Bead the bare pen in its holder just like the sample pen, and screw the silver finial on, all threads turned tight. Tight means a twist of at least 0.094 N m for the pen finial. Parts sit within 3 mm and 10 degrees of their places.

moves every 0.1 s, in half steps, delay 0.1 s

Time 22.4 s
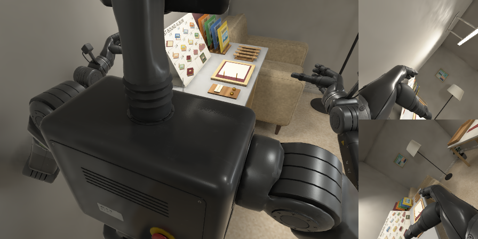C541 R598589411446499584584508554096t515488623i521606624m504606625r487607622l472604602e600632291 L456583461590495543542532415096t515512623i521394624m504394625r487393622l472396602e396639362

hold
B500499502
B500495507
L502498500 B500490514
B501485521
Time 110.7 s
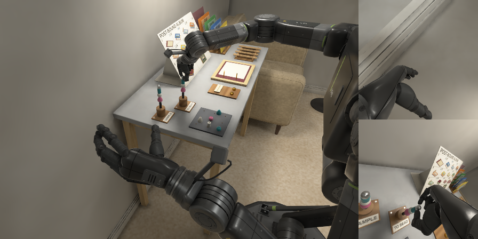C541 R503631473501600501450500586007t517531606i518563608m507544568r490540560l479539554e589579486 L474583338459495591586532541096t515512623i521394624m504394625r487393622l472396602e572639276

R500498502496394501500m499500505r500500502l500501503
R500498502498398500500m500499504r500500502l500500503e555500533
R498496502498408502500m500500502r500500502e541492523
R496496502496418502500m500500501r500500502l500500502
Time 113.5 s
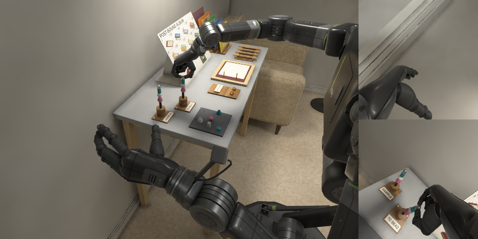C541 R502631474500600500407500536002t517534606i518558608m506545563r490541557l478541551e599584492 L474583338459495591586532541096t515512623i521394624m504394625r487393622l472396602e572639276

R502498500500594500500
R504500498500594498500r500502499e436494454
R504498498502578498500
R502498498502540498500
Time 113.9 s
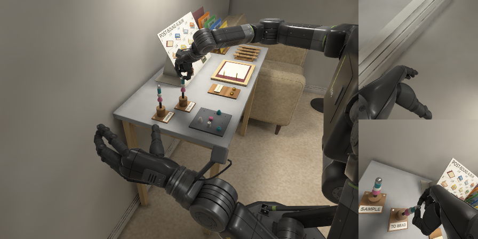C541 R503630473499600500451500587002t517534606i518558608m506545563r490543556l478542551e587584483 L474583338459495591586532541096t515512623i521394624m504394625r487393622l472396602e572639276

hold
hold
R504498501
R504498501500518500500e487494490
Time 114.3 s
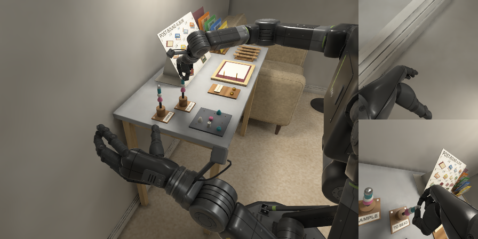C541 R503630473500600500461500592002t517534606i518558608m506545563r490543555l478542551e586584482 L474583338459495591586532541096t515512623i521394624m504394625r487393622l472396602e572639276

R502498500500554500500
R502498498500580500500
R501498496500588498500
R502500498500588498500e440484425
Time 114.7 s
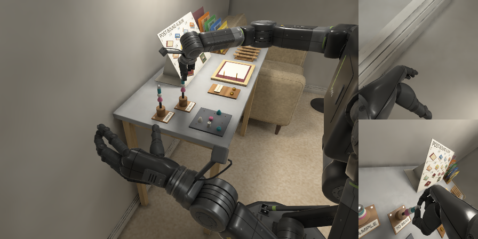C541 R503630473500600500503500600002t517534606i518558608m506545563r490543555l478542551e576584471 L474583338459495591586531541096t515512623i521394624m504394625r487393622l472396602e572639276

R502498498500588500500
R502498500500576500500t501505498i501496498
R504498498500548500500t500501500i500499500
R504498499500510500500t500499500i500501500e493492489
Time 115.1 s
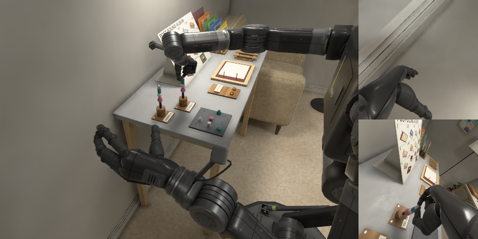C541 R502631473500600500558500581002t517534606i518558608m506545563r490543555l478542551e566581456 L474583338459495591586531541096t515512623i521394624m504394625r487393622l472396602e572639276

R502498502500464500500t500498500i500501500e524494543
R502498504500432500500t500497499i500502499
R504498503500412500500t500497500i500502499
R502498504500402500500t500499500
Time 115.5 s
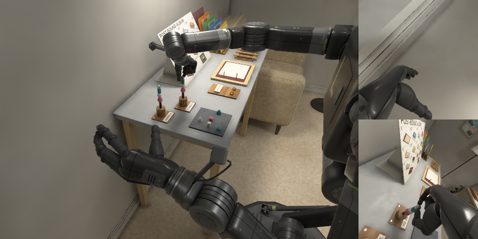C541 R502630473500600500530500596006t517531606i518561608m506545563r490543555l478542551e574581469 L474583338459495591586531541096t515512623i521394624m504394625r487393622l472396602e572639276

R502500504498398500500i499502500m500499503r500498502l500499502e569492580
R502498502498398500500m500499507r500499504l500499503
R502496502498398500500i500501500m500498507r500498507l501498506
R500498502498398500500m500500506l501499504e574498557
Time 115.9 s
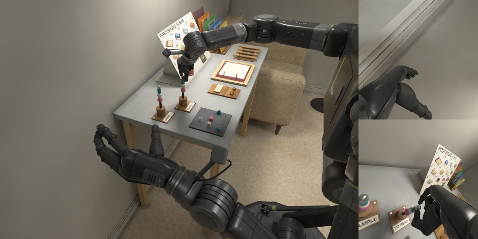C541 R502631473501600500454500589007t517531606i518563608m506543568r490542559l478541553e589580485 L474583338459495591586532541096t515512623i521394624m504394625r487393622l472396602e572639276

R500498502498396502500m500500505r500500504
R500498502498396502500r500500502l500500502e561496539
R500498502498404502500r500500502
R498494502498416502500m500501501r500500502l500500502e526494515
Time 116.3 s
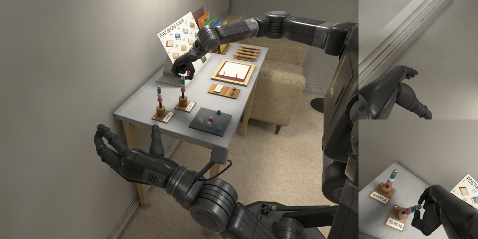C541 R503631473501600501405501531007t517531606i518563607m506543574r490541564l478540557e601579493 L474583338459495591586532541096t515512623i521394624m504394625r487393622l472396602e572639276

R496496502498422500500r500500502
R496496502498424500500r500499501
R498498500498422500500l501499501
R498498500498422502500
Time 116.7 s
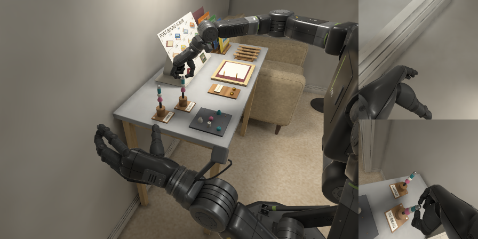C541 R502631474501600500404501473007t517531606i518563607m506544574r490540566l478540559e600581493 L474583338459495591586532541096t515512623i521394624m504394625r487393622l472396602e572639276

R500498500498418502500
R500498498500418500500t500502500i500498500
R500498498500440500500t500505500i500495500
R502498498500468502500
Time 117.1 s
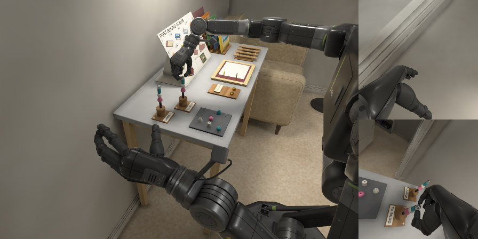C541 R501630473500600500435500424006t517532606i518562608m506544574r490540566l479539560e590584486 L474583338459495591586532541096t515512623i521394624m504394625r487393622l472396602e572639276

Rt500502500i500495500
Rt500499499i500499499
Rt501502498i501496497m500500498r500500498l500500498
Rt501506497i501494496m500500497r500500497
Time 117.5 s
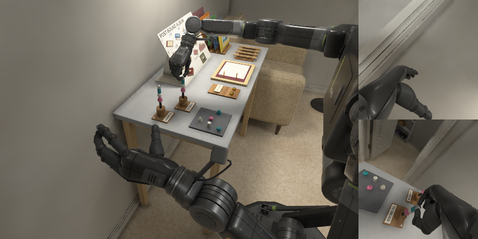C541 R502630473500600500442500418003t517533606i518559608m506544574r490540566l479539559e589584485 L474583338459495591586532541096t515512623i521394624m504394625r487393622l472396602e572639276

Rm500500497r500500497l501500497
R502498500500504500500t501509497i502492497m500500497r500500497
R502498502500534500500t502514493i503487493m500500497r500500497l501501498
R502498504500568500500t502517491i503484491m500500497r500500497l500500498
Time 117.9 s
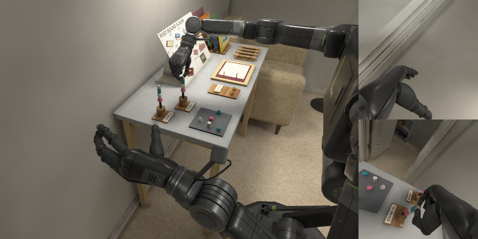C541 R501630473500600500438500421001t518535606i519558607m506544570r490540562l479539556e592584487 L474583338459495591586531541096t515512623i521394624m504394625r487393622l472396602e572639276

R504498503500582500500t502518490i503483490m500500497r500500497l500500498
R506500501500582500500m500500497l500500498
R504500499500578500500t502518489i503483489m500500497r500501497l500501498
R504500499500580500500m500500497l500501498
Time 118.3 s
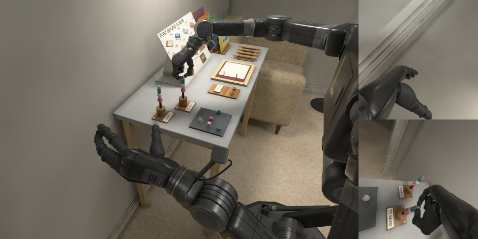C541 R502630474500600500405500469001t518535606i520558608m507544566r490540559l479540553e601582494 L474583338459495591586532541096t515512623i521394624m504394625r487393622l472396602e572639276

R502500500500582500500
R504500499500584500500m500501498r500501499l500501499
R504500499500590500500
R502500500500600498500
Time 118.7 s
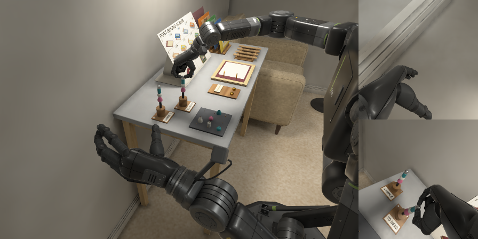C541 R502630474500600500404500529001t517535606i519558608m507545563r490541557l478541552e600580493 L474583338459495591586532541096t515512623i521394624m504394625r487393622l472396602e572639276

R502500498500604498500r499501499l500501499e436496460
R502500498500606498500
R502500498500606498500
R504500498500606498500e423504431
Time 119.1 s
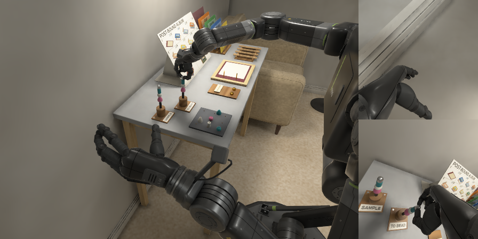C541 R502630474499600500452500588002t517535606i519558608m507545563r490542556l478542551e586580483 L474583338459495591586532541096t515512623i521394624m504394625r487393622l472396602e572639276

R504500498500606498500
R502500498500602498500
R502500498499596496500
R504500498499584496500i503484489r500501500
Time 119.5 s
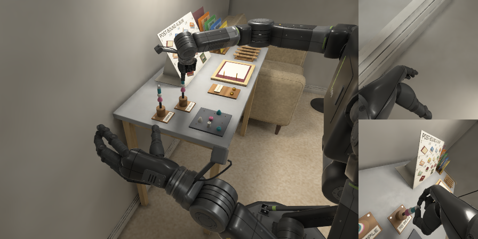C541 R502630473499600500526500596002t516535606i519558608m507545563r490542556l478542551e571582466 L474583338459495591586531541096t515512623i521394624m504394625r487393622l472396602e572639276

R505500495498564498500t503509496i501491496
R506500497498538498500t501500500i500499500r500499500
R504500499498496500500t501499500i500501500r500499500e499496504
R502500500500452500500t501498500i500502500e529496555
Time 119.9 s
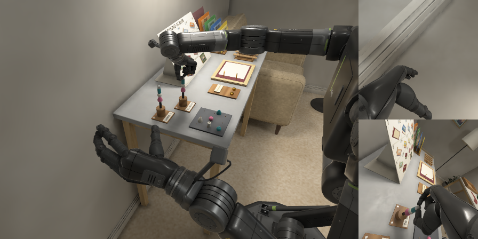C541 R502630473500600500560500580003t515534607i519559608m507545563r490542556l478542551e567581458 L474583338459495591586531541096t515512623i521394624m504394625r487393622l472396602e572639277

R504500501500426500500t501497500i500502500
R504498503498412500500t500497501i500503500
R502498504498404500500t500498500
R502498502500400500500t501500500m500499505r500499502l500498504
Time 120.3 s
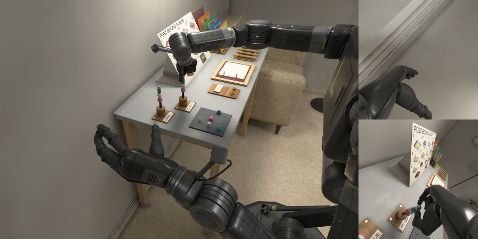C541 R502631473500600500507500600007t516531607i519562608m507545563r490542556l478542551e578581475 L474583338459495591586532541096t515512623i521394624m504394625r487393622l472396602e572639276

R502498500500402500500m500499506r500499506l500499503e569490568
R502498502498402500500t501500500m500500506r500499505l501498506
R500496502498402500500m500500506l501500503
R500498502498402500500m500500505r500501504l500500503e564496544
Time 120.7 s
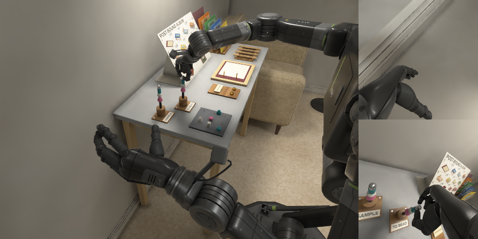C541 R503631473501600500437500578007t517531607i518563608m507544569r490540561l478540556e592580488 L474583338459495591586532541096t515512623i521394624m504394625r487393622l472396602e572639276

R500498502498402502500i499500500l500500502
R500496502498408502500r500500502
R498498502498414500500m500500501r500500502e528496515
R496496502498420500500l501500501
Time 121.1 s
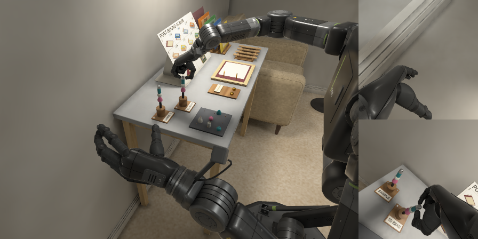C541 R503631473501600501402501517007t517531607i518563608m507544574r490541564l478540558e602579494 L474583338459495591586532541096t515512623i521394624m504394625r487393622l472396602e572639276

R496496502498422502500r500500501
R498498500498424502500l500499501
R500498500498420500500l500499501
R500498500498420500500
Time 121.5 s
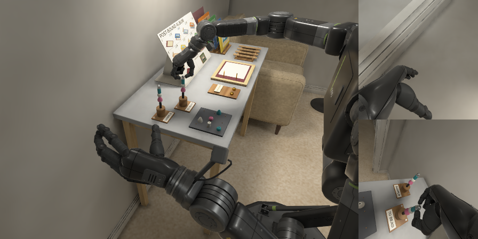C541 R502631474500600500409500459007t517531607i518563608m507544574r490541566l479539559e599582492 L474583338459495591586532541096t515512623i521394624m504394625r487393622l472396602e572639276

R500498498500418500500
R500498498500416500500
R500498498500428502500t501505500i501495500
R502498498500454502500i501494500
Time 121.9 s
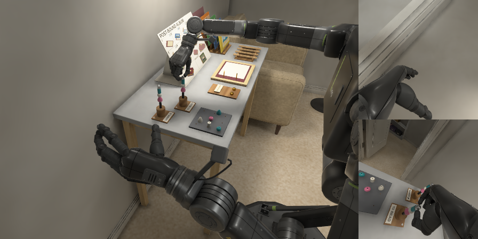C541 R501631473500600499449500414007t517531607i518563608m507544574r490541566l479539560e584584481 L474583338459495591586532541096t515512623i521394624m504394625r487393622l472396602e572639276

R504496499502478500500t500504500i501494500
Rt500499499i500498499
R502498502500498500500t501507495i502491494m500500498r500500498l500500498
Rt502514491i503486490m500500497r500500497l501500497
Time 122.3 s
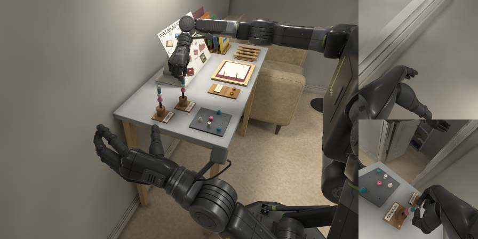C541 R502631473500600500462500407003t517533607i518558609m507544574r490541566l479539560e581583478 L474583338459495591586531541096t515512623i521394624m504394625r487393622l472396602e572639276

Rt502518490i503484489m500500497r500500497
Rt502517491m500500497r500500497l501501497
R502500500500504500500t502518490i504483489m500500497r500500497
R502504502502512500500m500500497r500500497l500500498
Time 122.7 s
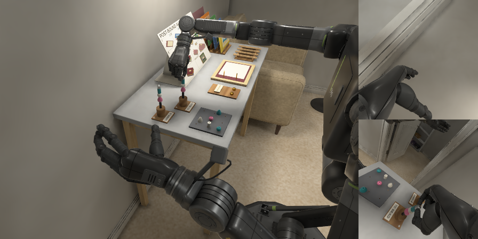C541 R501631473500600500463500407001t518534606i519558608m507544570r490541562l479540556e581583478 L474583338459495591586531541096t515512623i521394624m504394625r487393622l472396602e572639276

R504506503502530500500m500500497r500500497l500500498e537504536
R504506503500558500500
R504506503500580500500m500500497r500501497l500501498
R504506503500586500500
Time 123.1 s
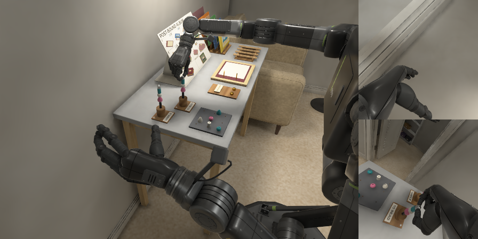C541 R501631473500600500436500423002t516534606i518558608m507544567r490541559l479540553e593584488 L474583338459495591586532541096t515512623i521394624m504394625r487393622l472396602e572639276

R504506503500584500500m500500497l500501498e559480539
R504504501500584500500
R504504501500580500500m500501498r499501499l500501499e528482517
R504504499500578500500e513514504
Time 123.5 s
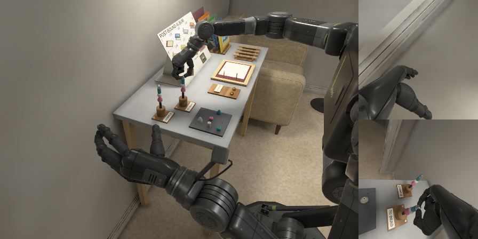C541 R502631474501600500403501475001t514535606i518558608m507544563r490541557l478541551e602579494 L474583338459495591586532541096t515512623i521394624m504394625r487393622l472396602e572639276

R504504499500584500500e497536494
R502504502500586502500
R502504502500574502500
R502504500502562500500
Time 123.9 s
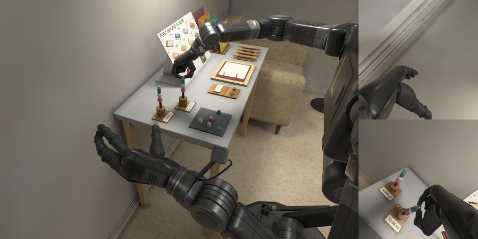C541 R502631474500600500406500534002t513535606i518558608m507545562r490542556l478542551e600584492 L474583338459495591586532541096t515512623i521394624m504394625r487393622l472396602e572639276

R504504499502558498500
R504504499500556498500
R504504499500556500500t509517490r500501499e465500476
R504504499500556500500
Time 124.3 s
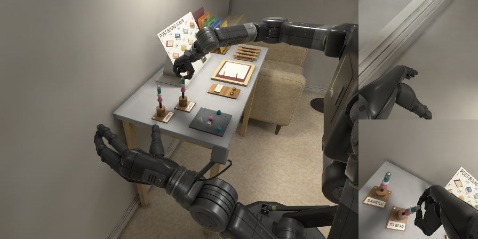C541 R502631474500600500428500570002t512535606i518558608m507545562r490542556l478542551e593584488 L474583338459495591586532541096t515512623i521394624m504394625r487393622l472396602e572639276

R504504499500558498500
R504504499500550498500
R504504499502530498500
hold
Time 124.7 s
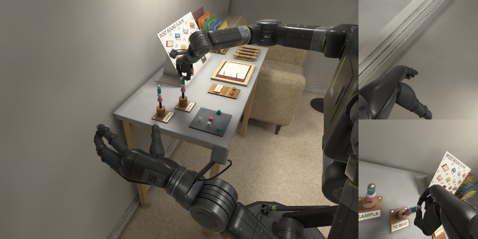C541 R502631473499600500459500591002t513535606i518558608m507545562r490543556l478542551e586585482 L474583338459495591586531541096t515512623i521394624m504394625r487393622l472396602e572639276

hold
hold
hold
hold
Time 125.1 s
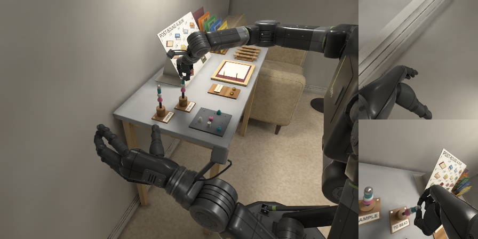C541 R503631473500600500460499592002t514535606i518558608m507545562r490543556l478542551e586585482 L474583338459495591586532541096t515512623i521394624m504394625r487393622l472396602e572639276

R502502500500498500500t508515492i503486492
R502502500498492500500t503506497i501494497
R502500502498486500500t500499500i500501500
R502496502500476498500
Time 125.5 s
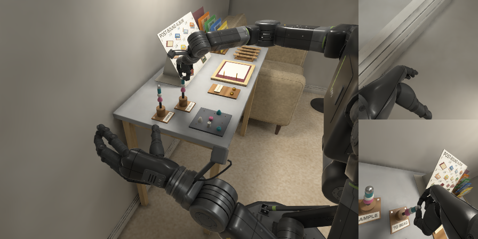C541 R502631473499600500456500590002t514534606i518558608m507545562r490543556l478542551e587585483 L474583338459495591586532541096t515512623i521394624m504394625r487393622l472396602e572639276

R502496502500450498500t500497500i500502500e534490528
R500496502500424500500t500497501i500502500
R502496502498412502500t500497501i500503500
R502498502498412502500t500498500m500500501r500500501l500500501
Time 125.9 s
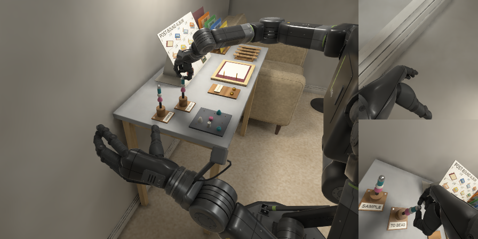C541 R502631473501600500422501563007t514531606i518561608m507545562r490543556l478542551e596584490 L474583338459495591586532541096t515512623i521394624m504394625r487393622l472396602e572639276

R500498502498410502500t502500500m500499505r500498504l500499504e541496525
R500498500498410500500t503501500m500499506r500497505l500499503
R498496502500414502500t503501500m500500506r500499506l501498505e515492508
R498496500498422502500t502501500i500498500m499500507r500499507l501498506
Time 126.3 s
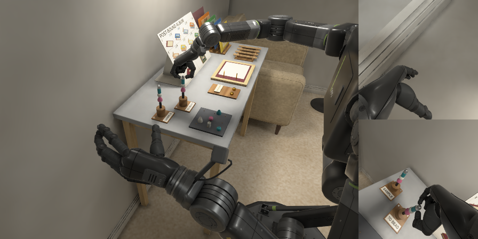C541 R502631473501600500400501501007t516531607i518563608m507544568r490540560l478541554e602583494 L474583338459495591586532541096t515512623i521394624m504394625r487393622l472396602e572639276

R500496502498442502500t501505500i500494500r500500505
R500498500498466502500
R502498500500486500500i501494500
R502498500500496500500t501503498i501495497l500500499
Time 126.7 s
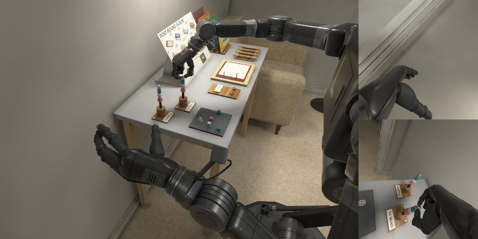C541 R502630474500600500406500465003t517533607i518559609m506544573r490540566l478539560e601584493 L474583338459495591586532541096t515512623i521394624m504394625r487393622l472396602e572639276

Rt501510494i502489492m500500498r500500497l501501498
Rt502516490i503484488m501500497l501501497
Rt503517490m500500497r500500497
Rt503518490i504482489m500500497r500500497l501500498
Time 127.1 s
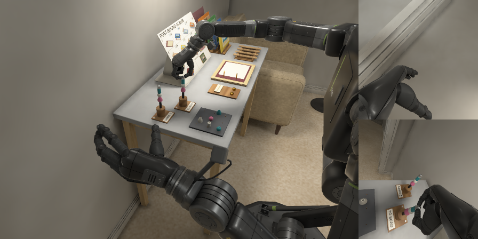C541 R502631474500600500407500464002t517534606i519558608m506544571r490540563l479540557e601584493 L474583338459495591586532541096t515512623i521394624m504394625r487393622l472396602e572639276

R502500500500506500500t502518490i503482488m500500497l500500498
R502504500500514500500m500500497r500500497l500500498
R504506499500536500500m500500497l500500498
R504506499500562498500m500500497r500501497l500501498e511504505
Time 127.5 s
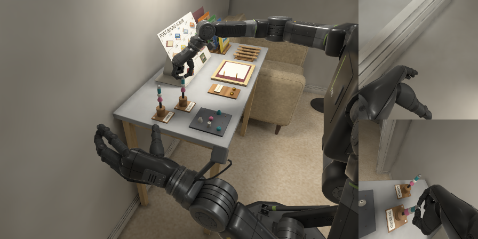C541 R502631474500600500404499472001t516534606i519558608m506544567r490540560l479540555e602584493 L474583338459495591586532541096t515512623i521394624m504394625r487393622l472396602e572639276

R504506501500576498500
R504506501502582498500m500500497r500501498l500501498
R502506502502578500500
R502504502500568500500
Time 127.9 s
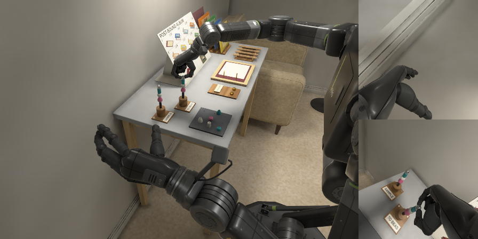C541 R502631473500600500404500527001t512535606i519558608m506544564r490541558l478541552e600584492 L474583338459495591586532541096t515512623i521394624m504394625r487393622l472396602e572639276

R504504501500560500500t509518490m500501499r500501499l500501499
R504504501502556498500
R504504501502556498500
R504504501500558498500t511518489r500501499
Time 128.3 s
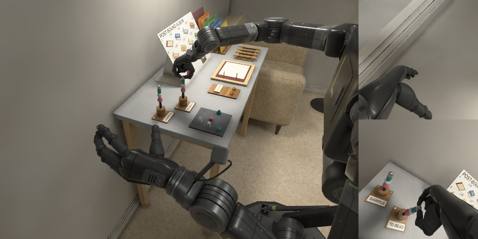C541 R502631473500600500424500565001t511535606i519558608m506545562r490542557l478542551e594585488 L474583338459495591586532541096t515512623i521394624m504394625r487393622l472396602e572639276

R504504499500558500500e460498471
R504504499500558500500e458488469
R504504499500544498500
hold
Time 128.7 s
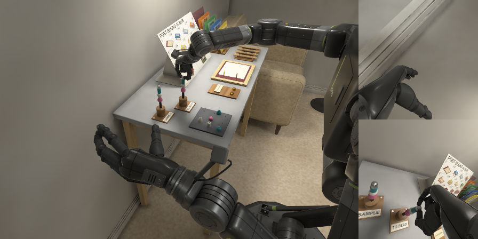C541 R502631473499600500456500590001t511535606i519558608m506545562r490543556l478542551e586584483 L474583338459495591586532541096t515512623i521394624m504394625r487393622l472396602e572639276

hold
hold
hold
Rt512518489i503483489
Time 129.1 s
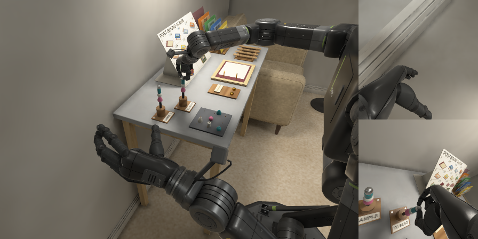C541 R502631473500600500460500592001t512535606i519558608m506545562r490543556l478542551e586584482 L474583338459495591586531541096t515512623i521394624m504394625r487393622l472396602e572639276

hold
hold
hold
hold
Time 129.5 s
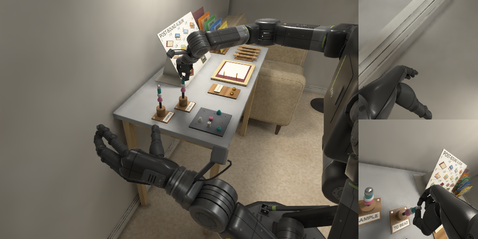C541 R502631473500600500460500592002t516534606i518558608m506545562r490543556l478542551e586584482 L474583338459495591586531541096t515512623i521394624m504394625r487393622l472396602e572639276

hold
hold
hold
R504504499500502500500
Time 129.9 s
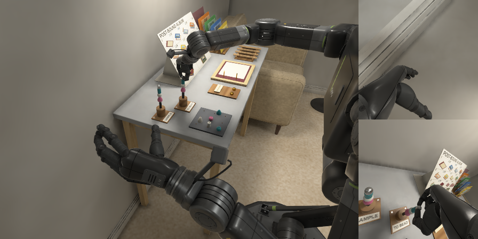C541 R502631473500600500460500592002t517534606i518558608m506545562r490543556l478542551e586584482 L474583338459495591586532541096t515512623i521394624m504394625r487393622l472396602e572639276

hold
hold
hold
hold
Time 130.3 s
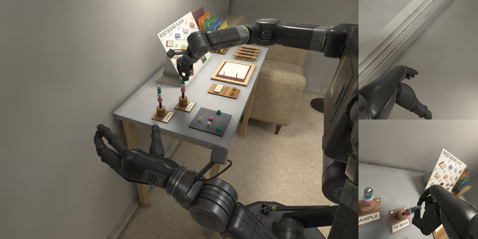C541 R502631473499600500461500592002t518534606i518558608m506545562r490543556l478542551e586584482 L474583338459495591586532541096t515512623i521394624m504394625r487393622l472396602e572639276

hold
hold
hold
Rt504518490
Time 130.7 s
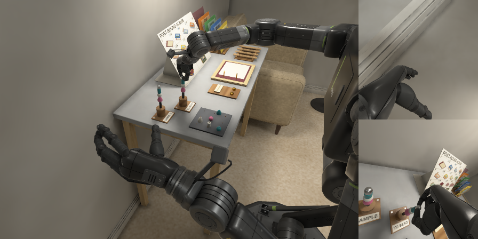C541 R502631473499600500461500592002t519534606i518558608m506545562r490543556l478542551e586584482 L474583338459495591586532541096t515512623i521394624m504394625r487393622l472396602e572639276

hold
hold
hold
hold
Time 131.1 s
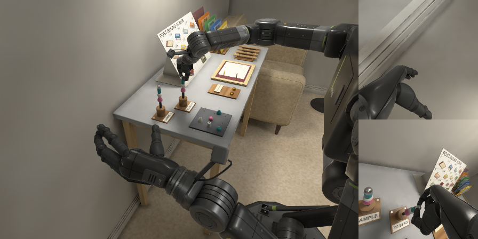C541 R503631473499600500461500592002t520534606i518558608m506545562r490543556l478542551e586584482 L474583338459495591586532541096t515512623i521394624m504394625r487393622l472396602e572639276

hold
hold
R502502500t501512494i502488493
R502500500t500503499i500497499
